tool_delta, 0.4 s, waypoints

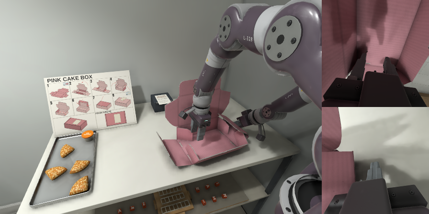R 386 516 655, -23 75 62, 94 1 33, 0. L 159 483 547, 0 100 0, 31 0 -95, 46. Base. Camera 1418, 0 53 85, 100 1 0

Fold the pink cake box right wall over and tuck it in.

R503509497498500500515 L500500502499500500500 B500500500
